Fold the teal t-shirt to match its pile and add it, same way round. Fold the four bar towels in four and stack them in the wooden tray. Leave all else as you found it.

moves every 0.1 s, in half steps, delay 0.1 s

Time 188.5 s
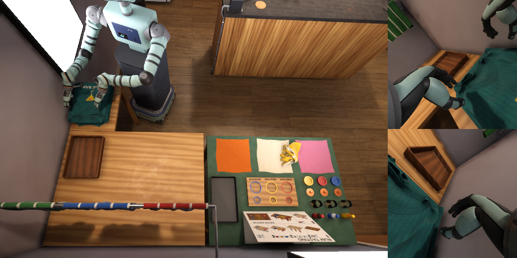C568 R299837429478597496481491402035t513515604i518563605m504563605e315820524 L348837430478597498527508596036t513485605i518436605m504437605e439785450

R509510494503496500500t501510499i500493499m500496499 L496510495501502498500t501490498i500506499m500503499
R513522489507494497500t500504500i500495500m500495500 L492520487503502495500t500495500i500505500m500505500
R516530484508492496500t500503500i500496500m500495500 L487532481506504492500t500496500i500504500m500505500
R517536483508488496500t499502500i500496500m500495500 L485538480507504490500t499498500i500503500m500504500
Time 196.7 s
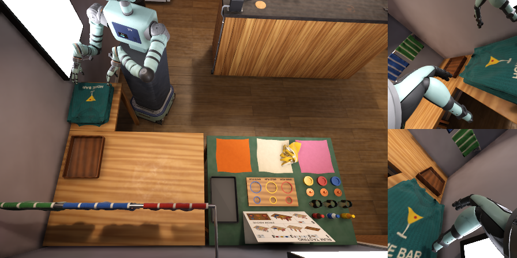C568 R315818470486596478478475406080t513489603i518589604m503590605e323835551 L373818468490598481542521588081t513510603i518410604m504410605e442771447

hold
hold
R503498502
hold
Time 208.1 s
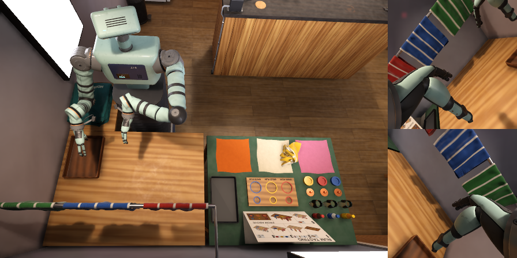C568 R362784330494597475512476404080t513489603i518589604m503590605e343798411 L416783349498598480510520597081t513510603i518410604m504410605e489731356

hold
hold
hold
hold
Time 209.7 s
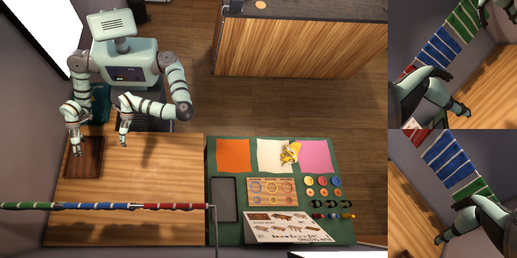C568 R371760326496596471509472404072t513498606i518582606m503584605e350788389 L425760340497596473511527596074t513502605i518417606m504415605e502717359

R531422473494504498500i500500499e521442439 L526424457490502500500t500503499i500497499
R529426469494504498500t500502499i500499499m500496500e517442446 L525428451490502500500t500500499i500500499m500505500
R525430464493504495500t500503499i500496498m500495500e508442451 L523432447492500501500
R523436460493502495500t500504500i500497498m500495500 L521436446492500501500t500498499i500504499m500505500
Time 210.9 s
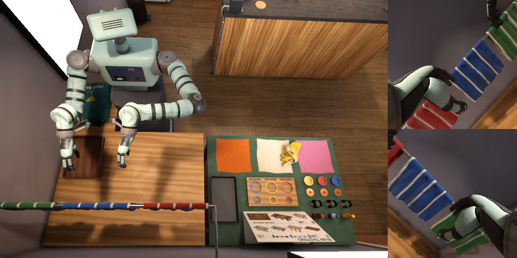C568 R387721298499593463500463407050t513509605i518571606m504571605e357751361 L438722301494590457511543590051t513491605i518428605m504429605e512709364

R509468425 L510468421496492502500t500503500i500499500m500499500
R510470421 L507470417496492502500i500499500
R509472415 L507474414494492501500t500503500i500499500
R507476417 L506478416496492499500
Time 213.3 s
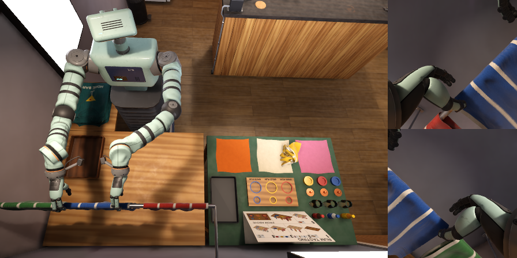C568 R387720260499593462499462407046t513510605i518569605m504570605e361727356 L437721260500588453501547588046t513489605i518431605m504430605e486712357

R501526491t500502500i500498500m500499500 L503526490t500498500i500501500m500501500
R501518496t500497500i500501500m500499500 L500518493t500504500i500499500m500501500
R500508500 L498508499
L500500503
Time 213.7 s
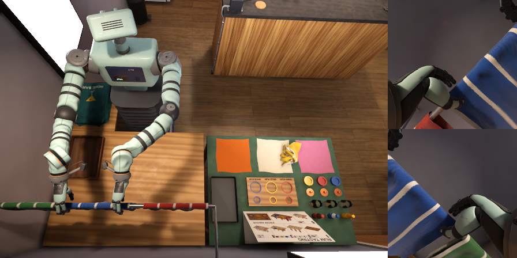C568 R387727257499593462499462407040t513514605i518566605m504567605e361729356 L437727257500588453501547588040t513486604i518434605m504433605e483715357

hold
hold
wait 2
R499498504 L503496507
hold
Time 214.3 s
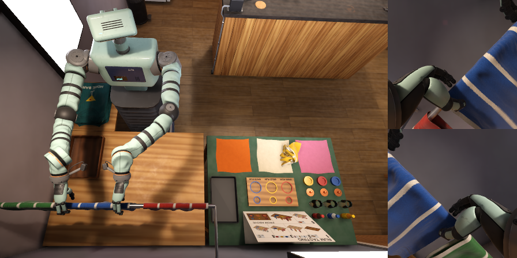C568 R387728257499593462499462407042t513512604i518566605m504567605e361729356 L438727257500588453501547588042t513488604i518434605m504433605e483715357

hold
hold
R499498504t500503500i500499500m500499500 Lt500498500i500501500
R500500503t500509499i500495499m500497499 L502498501t500492500i500505500m500502500
R500500500t500504500i500496500m500496500 L501500498t500496500i500504500m500505500
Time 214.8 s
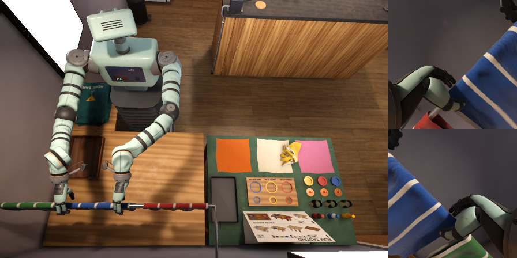C568 R387728257499593462499462407041t513512604i518566605m504567605e361729356 L438727257500588453501547588042t513488604i518434605m504433605e484715357

R501500498t500507499i500495500m500497500 L501502498t500492499i500505499m500503500
R500500500t500500501i500499500m500499500 L500500500t500499500i500502500
R500498500t500503500i500498500m500499500 L500500503t500497500i500502500m500501500
R500498503t501513497i500492498m500495499 L499498504t501488498i500509499m500505499
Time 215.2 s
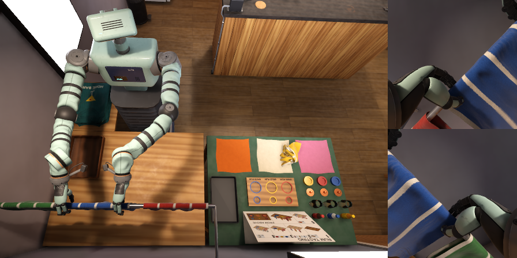C568 R387729256499593462499462407030t513519604i518561605m504563605e362729356 L438728256500588453501547588030t513481604i518439605m504437605e482715356

Rt500502499i500499500m500499500 Lt500499500i500501500m500501500
Rt499495501i500502501m500499501 Lt499504500i500498500m500501500
Rt499492501 Lt499507501
Rt500495501 Lt500504501
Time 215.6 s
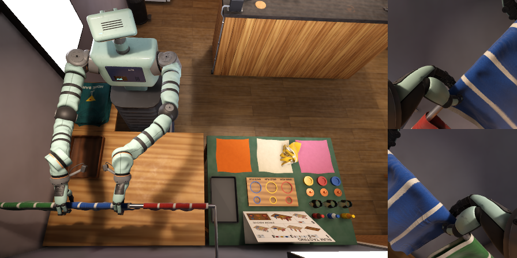C568 R387729256499593462499462407025t513522604i518559605m504561605e362729356 L438728256500588453501547588026t513478604i518442605m504439605e482715356

Rt500505500i500495500m500495500 Lt500496500i500504500m500504500
Rt500506500m500494500 Lt500494500i500504500
Rt500506500i500494500m500494500 Lt500494500m500504501
Rt500501500i500499500m500499500 Lt500496500i500504500m500504500
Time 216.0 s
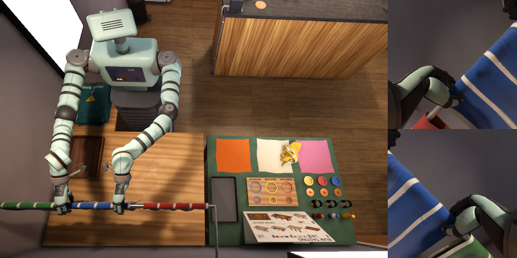C568 R387729256499593462499462407022t513522605i518557605m504557606e362729356 L438728256500588453501547588024t513479604i518443605m504442605e482715356

Rt501506499i500496499m500498499 Lt500499500i500500501m499500500
Rt500501500i500499500 Lt500494498i500504499m500502499
Rt500505499i500496499m500497499 Lt500499500i499500500m499500500
Rt500501500i500500501m500499500 Lt500494499i500504499m500502500
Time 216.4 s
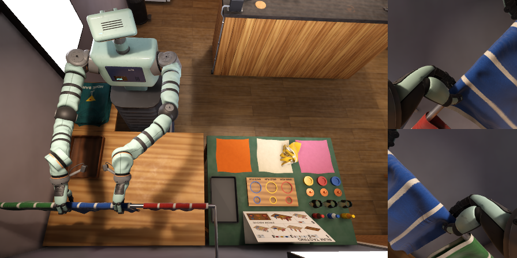C568 R387729256499593462499462407016t513525604i518553605m504554605e362729356 L438728256500588453501547588018t513475604i518445605m503444605e482715356

Rt500505499i500498500m500499500 Lt501488496i500506498m500504499
Rt501511497i500494498m500497499 Lt500499500i500500501m500501500
Rt501517494i500490496m500495498 Lt500501500i500502501m500504500
hold
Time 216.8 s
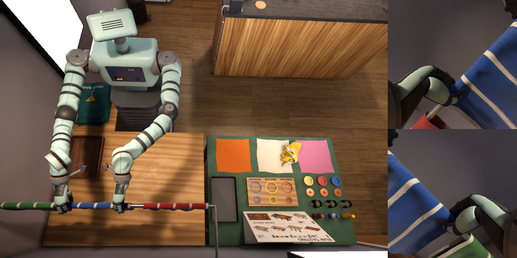C568 R387729256499593462499462407014t513525604i518551605m504553605e362729356 L438729256500588453501547588014t513474604i518448605m503447604e482715356

Li500505500m500504501
Li500506500m500504500
Li500506500m500505500
Li500508499m500506499
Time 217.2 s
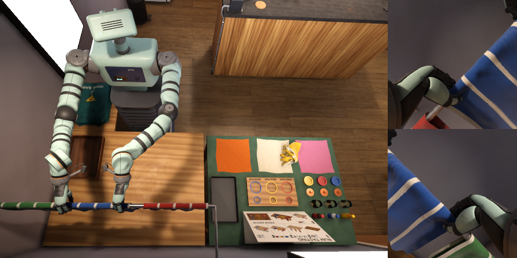C568 R387729256499593462499462407012t513526604i518550604m504551604e362729356 L438728256500588453501547588014t513477605i518450606m503450606e482715356

Li500505499m500507499
Lm500508499
Lt501492499i499509497m501504498
Lt501486496i498514495m501506496
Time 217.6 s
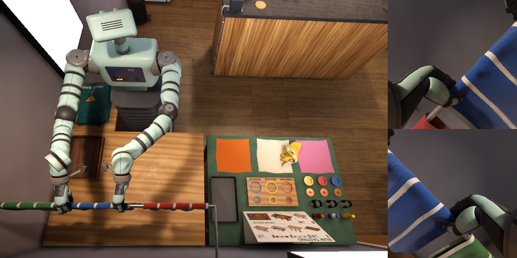C568 R387729256499593462499462407012t513526604i518550604m504551604e362729356 L438728255500588453501547588013t513478605i518452607m503453607e482715356

Lt502480494i498517494m501508495
hold
hold
hold
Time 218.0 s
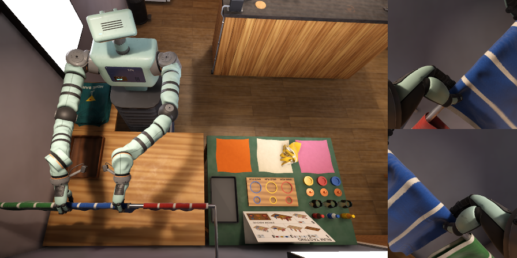C568 R387729256499593462499462407012t513526604i518550604m504551604e362729356 L438728255500588453501547588011t513476605i517452607m503453606e482715356

R500492507 Li499517493
L501496508
R500490507 L501494508500500500500
R501488508 L502492511
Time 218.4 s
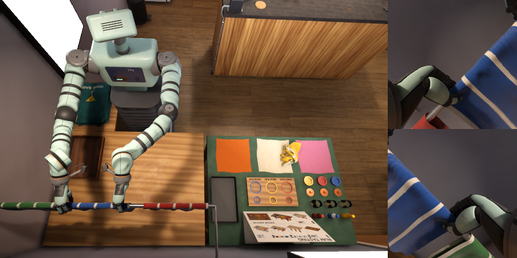C568 R387729256499593462499462407012t513526604i518550604m504551604e362729356 L438728255499588453501547588010t513476605i518453607m503453606e482715356

R500486510
R500484510 L501490513
R501482513 L502488514
R501482513498500499500 L501486516
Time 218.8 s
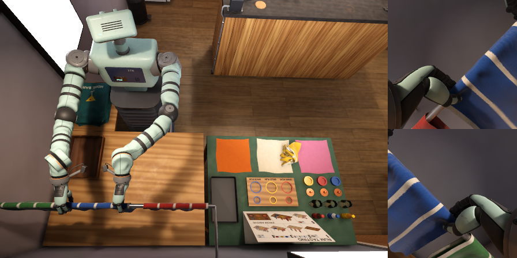C568 R387729256499593463499463407012t513525604i518549604m504550604e362729356 L438728255500588453501547588010t513476605i518454607m503453606e483715356

R501480513m500497499 L501484516
R501480516t502518494 L501482516e492490501
R501480516 L502482518
R501480516t502520494 L502480518
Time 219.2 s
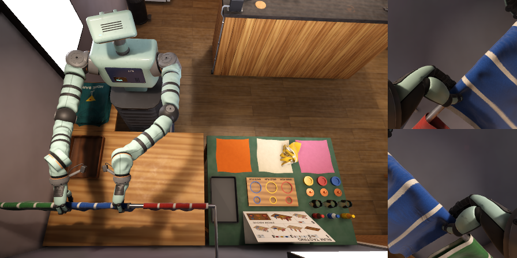C568 R387728256500593462499462407014t513523605i518549604m503550604e361729356 L438728255500588453501547588010t513476605i518454606m503453606e484714357

R500478517 L501478520
Ri499492498m500497499 L501476520
R501482516 L501476520
R501486516m500497499 L499476522m501509496
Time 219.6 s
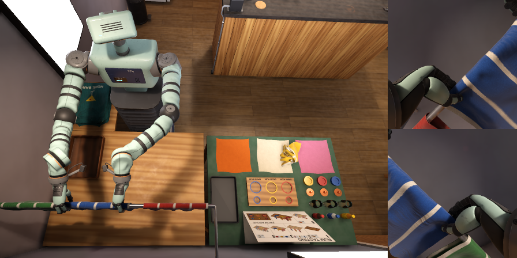C568 R387727256500593462499462407015t513521605i518548604m503550604e361729356 L438728255500589453501547589011t513477605i518454607m503453606e484714357

R501494513t501517495i500495498 L501478520
R500498507t501507498i500500499m500500501 L500484514i498519493
R500498503t501506498i500498499 L500496507t501487496i499515495m500509496
R500500500t501507498i499497499m500499500 L502500501
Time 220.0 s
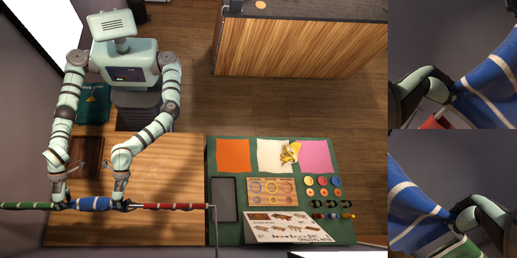C568 R387724259500592462499462408001t513534602i518546603m503548604e362727356 L438724259500588453501547588000t512468603i515457605m504457605e484713357

R500498500t501508498i499495499m500498499 L501498498t502489496i501512495m500504498
Rt501509497i500494498 Lt501487495i498512495m500505498
Rt501510496i500493498m500497499 Lt500486495i498512495
Rt501511496i500492497 L501498506
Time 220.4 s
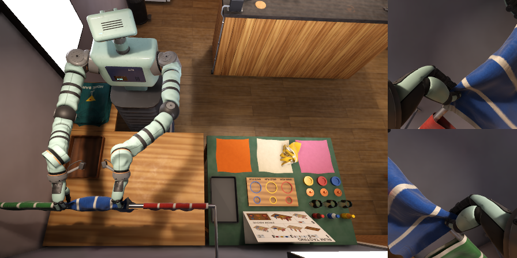C568 R387724258500593462499462407000t513534603i518546604m503547604e362727356 L438724258500588453501547588000t514470604i519460605m504460604e484713357

Rm500497499 Lt501485495
hold
Ri499492497m500497499 Li501512495
Rt501512495
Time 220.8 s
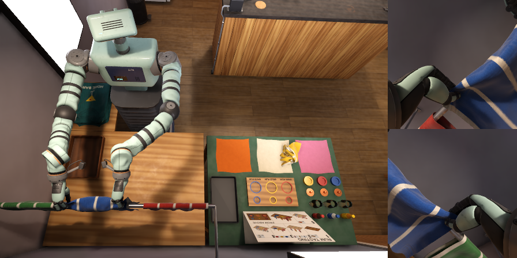C568 R387724258500593462499462407000t513535603i518546604m503547604e362727356 L438724258500588453501547588000t512470604i515460605m503460604e484713357

hold
Rm501496499 Lm500503499
Lm500504499
Lt501484494
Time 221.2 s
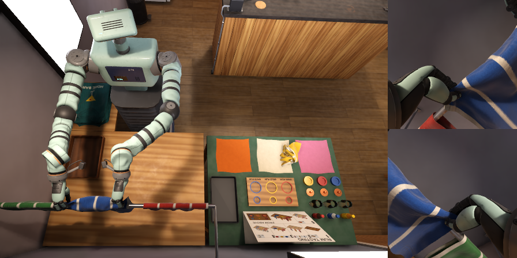C568 R387724258500593462499462407000t513535603i517546604m503546604e362727356 L438724258499588453501547588000t514470604i519460605m503460604e484713357

Ri499491497
Li497512494
hold
Rt502513495
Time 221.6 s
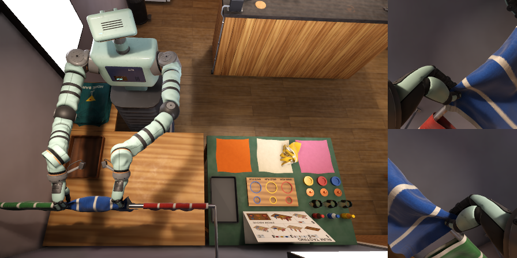C568 R387724258500593462499462407000t513534603i517546605m504546604e362727356 L438724258500588453501547588000t514470604i519460605m503461604e484713357

hold
hold
Ri500491496m500496498
hold
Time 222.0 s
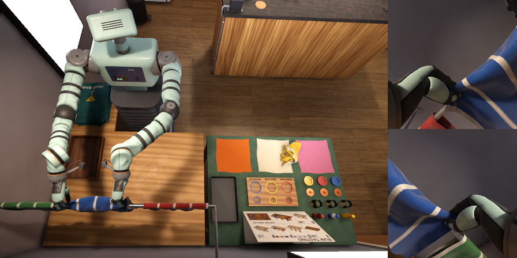C568 R387724258500593462499462407000t513534603i517545605m504546604e362727356 L438724258500588453501547588000t514469604i518460605m503461604e484713357

hold
hold
hold
R499484512 L502484511502500501500
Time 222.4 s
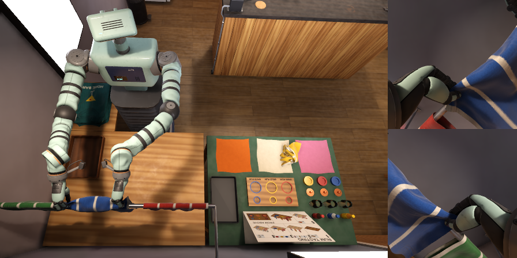C568 R387724258500593462499462407000t513534603i517545605m504546604e362727356 L438724258500588453501547588000t514469604i518460605m503461604e484713357

R499470522497500500500 L501468520
R502460536496500499500e484504501 L501458533504500501500
R502456548496500499500e482508502 L502456546506498499500
R501466557e483518503 L501466554
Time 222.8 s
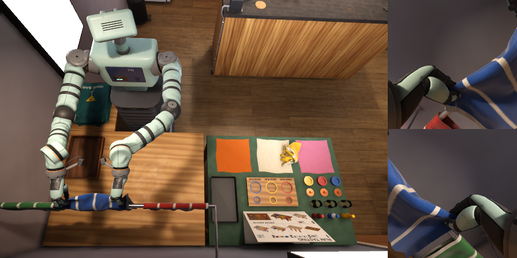C568 R387719262500592461499461408000t513534603i517546605m504546604e360728356 L438719261499589455500545589000t514469604i518459605m503461604e486710357

R500480562 L502478560
R501488564500500500500 L501488564502500501500
R503490568 L501490567
R503492571 L502492570e541492512
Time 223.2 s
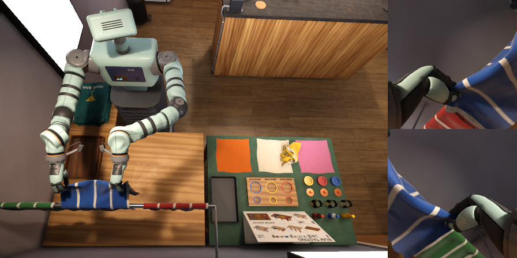C568 R387714274500591459499459409000t513534603i517546605m504546604e356734357 L438714274499590455500545590000t514469604i518459605m503461604e494708359

R502494573 L502494573e538488512
R501496572 L501496572e529488511
R501498572 L501498572503500500500
R502504573 L500504573506500499500
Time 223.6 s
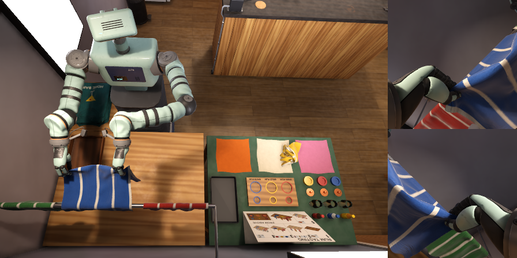C568 R388713289500591459499459409000t513534603i517546605m504546604e356742359 L438713289499590455500545590000t514469604i518459605m503461604e503706362

R503510576504500501500 L500510576506500499500
R502520577e524540512 L500520576507500500500
R501528574504500501500e510540514 L501528574
R501532567e500536514 L499532568507500500500
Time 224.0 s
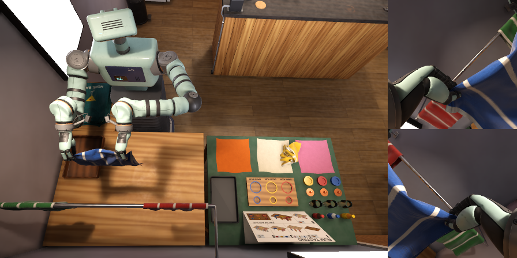C568 R388717307500591460499460409000t513534603i517546605m504546604e360754362 L438717307499591458500542591000t514469604i518459605m503461604e510703365

R501534554504500501500e472526512 L498536555507500500500
R499538536506500499500e453516511 L497538535507500500500
R499542519507500500500e453514511 L496540519507498500500
R500544507507498500500e456514513 L500544507507496500500
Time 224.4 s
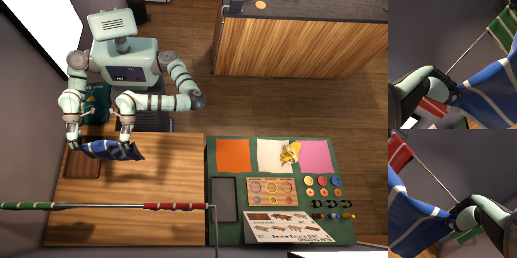C568 R388724317500592461499461408000t513534603i517546605m504546604e355758364 L438724317499592461500539592000t514469604i518459605m503461604e512704366

R502546501507496500500e460516515 L502546501507496500500
R506550499507494500500e472524519 L503550500507496500500
R508556499508494499500 L506556499507496500500
R507560497507494500500 L508560496507496500500
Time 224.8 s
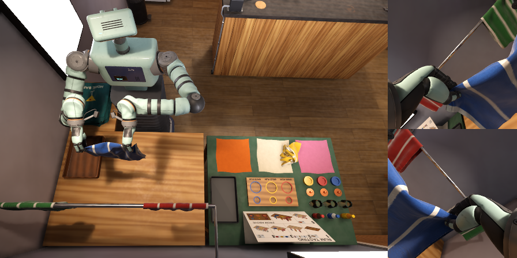C568 R388736317500594466502466406000t513534603i517546605m504546604e347762367 L438735317500594466497534594000t514469604i518459605m503461604e512709365

R507564493507496500500 L509566494506494499500
R508568489506496499500 L507570490506494499500
R508570486506494499500 L508570486507496500500
R506558487506496499500 L508558486
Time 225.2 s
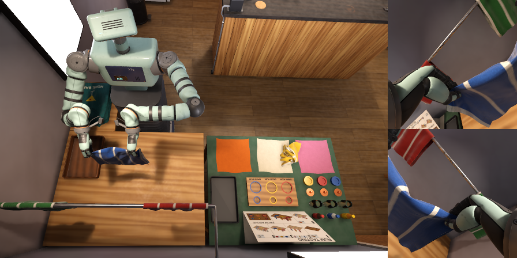C568 R390751315501596471505471404000t513534603i517546605m504546604e343769373 L440750315502596471494529596000t514469604i518459605m503461604e512717363

R505542489504498501500 L505542489503498500500
R503522495 L502520497
L500504503
hold
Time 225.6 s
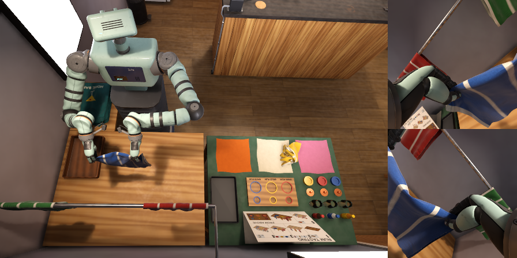C568 R391761312501597474507474404000t513534603i517546605m504545604e341773376 L441760312502597474492526596000t514469604i518459605m503461604e512723363

hold
L500496503
hold
L500498500
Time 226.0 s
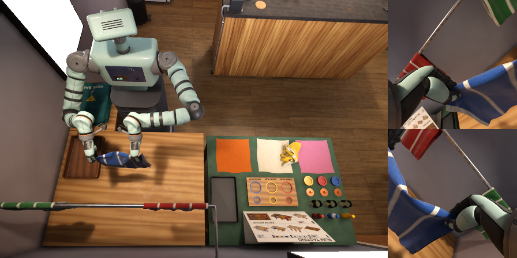C568 R391761313502597474507474404000t513534603i517546605m504545604e341773376 L441760313502597474492526596000t514469604i518459605m503461604e512723363

R500496500
L499496502
hold
L500496503
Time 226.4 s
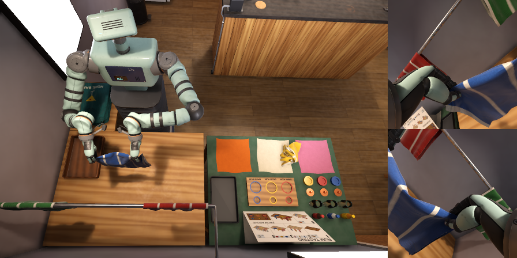C568 R391761312502597474507474404000t513534603i517546605m504545604e341773376 L441761312502597474492526596000t514469604i518459605m503461604e512723363

hold
hold
R500502503 L500502503
R500514503e506522502 L500514503e500528500
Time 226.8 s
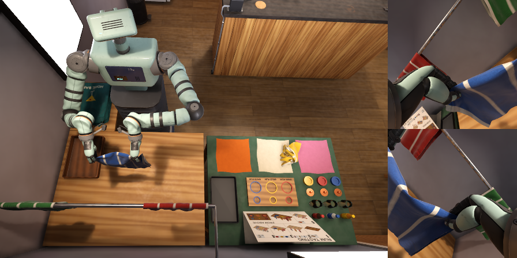C568 R391761312502597474507474404000t513534603i517546605m504545604e341773376 L441760312502597474492526596000t514469604i518459605m503461604e512723363

R500528503e513542502 L500528503e498548499
R500540503e513554502 L500540503e500560497
R499546502e511556505 L499546502e500562497
R499546502e509554504 L499546502e500558497
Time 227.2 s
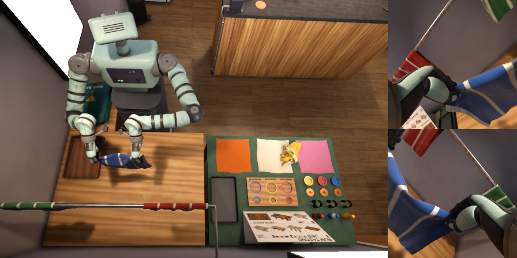C568 R391767312502597474507474404000t513534603i517546605m504545604e343780377 L441767312502597474492526596000t514469604i518459605m503461604e512732362

R500538503e510550500 L499538502e500550497
R500536503e511548498 L500536503e500548497
R500534503e511548498 L500536503e501548496
R500534503500500500500e512548496 L500534503e499548494
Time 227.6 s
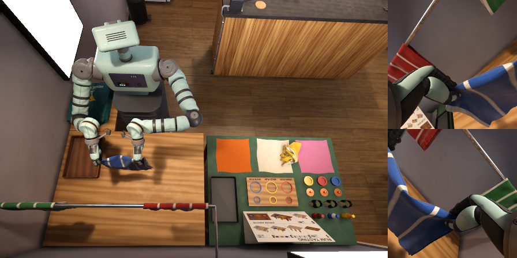C568 R391778312502597474507474404000t513534603i517546605m504545604e345792378 L441778312502597474492526596000t514469604i518459605m503461604e512744362

R500538503e514550498 L500538503502500501500e499550494
R499538502e514550498 L499538502e499550494
R499534502e517550497 L499534502e497548493
R500534503e520550497 L499534504e500546493
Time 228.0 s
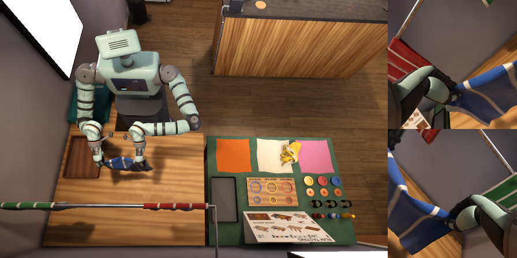C568 R391787312502597474507474404000t513534603i517546605m504545604e348804378 L441787312501597475492525596000t514469604i518459605m503461604e512755361

R500534503e524554497 L499534504e500546493
R500528503e532554496 L500528503e499544492
R499518504e541546495 L500516503498500499500e499536492
R499504504e534526500
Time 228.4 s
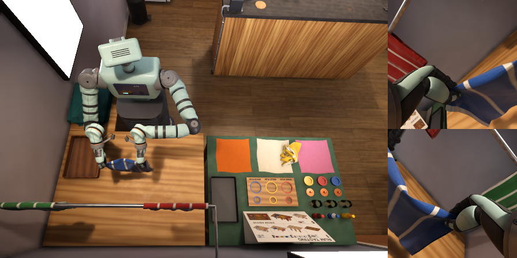C568 R391795312502597474507474404000t513534603i517546605m504545604e354816377 L441795312501597475492525596000t514469604i518459605m503461604e513765359

Re518506503
hold
hold
hold
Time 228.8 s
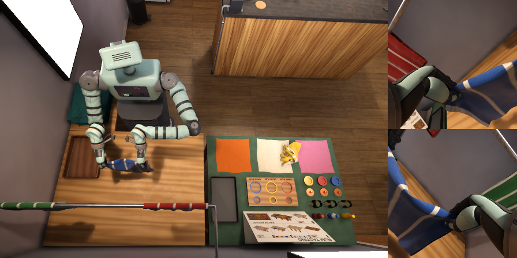C568 R391795312502597474507474404000t513534603i517546605m504545604e359819377 L441795312502597474492526596000t514469604i518459605m503461604e513766359

hold
hold
hold
hold
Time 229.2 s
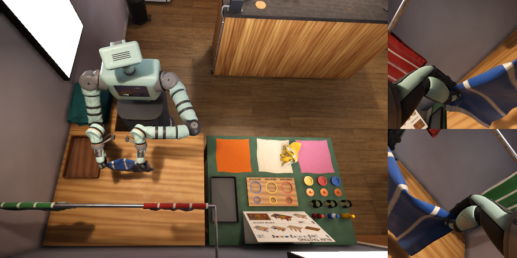C568 R391796312502597474507474404000t513534603i517546605m504545604e359819377 L441795312502597474492526596000t514469604i518459605m503461604e513767359

L499498504
hold
hold
hold
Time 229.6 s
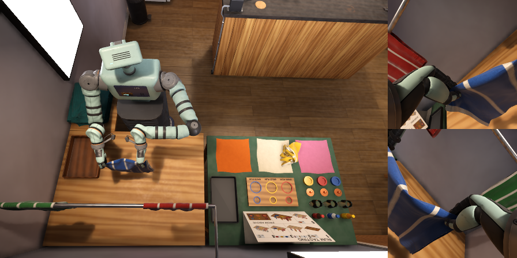C568 R391796312502597474507474404000t513534603i517546605m504545604e359819377 L441795312502597474492526596000t514469604i518459605m503461604e513767359

hold
hold
hold
hold
